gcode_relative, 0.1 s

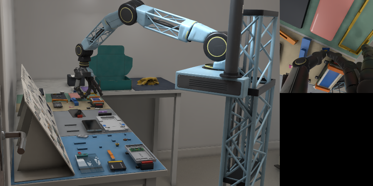R 935 -65 845, 1 0 -100, -31 -95 0, 0, tips 0 -12 176, 30 107 170, 0 11 178, -30 108 170. Base. Camera -505 1652 1336, 51 -84 -21, -85 -52 3

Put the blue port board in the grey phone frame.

G91 G1 X0.1 Y0.0 Z2.4 A0.0 B0.0 C0.0 S0.0
M100 (index) 0.0 -2.5 0.7
M100 (ring) 0.0 -1.7 2.2
